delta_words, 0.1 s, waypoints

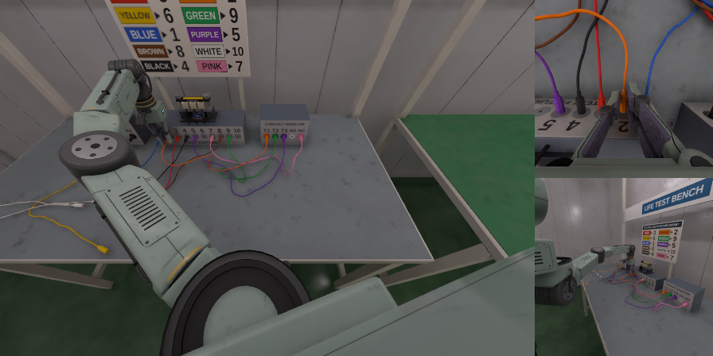R -407 467 565, 0 100 0, -100 0 -2, 11. Base. Head -18 52. Camera 528, 0 79 62, 100 0 0

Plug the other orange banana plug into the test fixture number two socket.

R away 17 tipaway 1 close 11 B500500500 E501500
